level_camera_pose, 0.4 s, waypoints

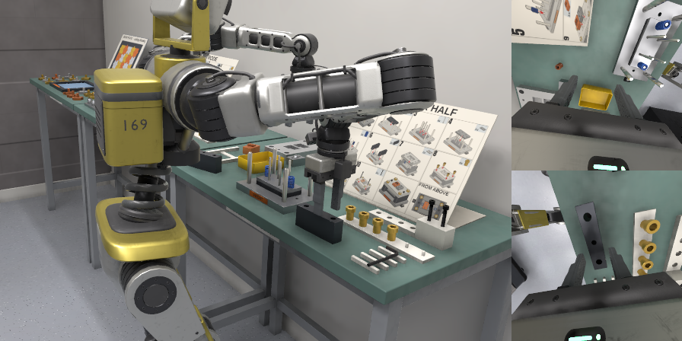R 173 416 1015, 0 100 0, 79 0 62, 44. L 136 312 1391, 0 100 0, -81 0 -58, 68. Base. Camera 488, 1 32 95, 100 -4 0
R543604504500600500579500562044 L534578598500600500419500442068 B500500500

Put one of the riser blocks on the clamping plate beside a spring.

R543613504500600500579500562044
